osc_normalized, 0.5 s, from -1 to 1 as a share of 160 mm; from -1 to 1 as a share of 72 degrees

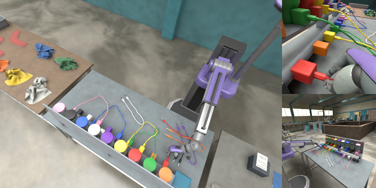R 819 -16 54, 53 0 -85, 1 -100 0, 0, tips 12 45 121, 16 62 122, 6 38 78, -8 29 66, -18 31 58. Base. Camera 1201 -123 1309, -50 -26 -83, -53 85 6

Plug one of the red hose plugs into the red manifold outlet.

[-0.170, -0.051, 0.138, -0.004, 0.001, -0.006, 0.77, -0.011, -0.187, 0.048, -0.026, 0.151, 0.039, -0.003, -0.006, 0.052, 0.002, 0.015, 0.054, -0.003, 0.010, 0.074, 0.003, 0.000, 0.000]
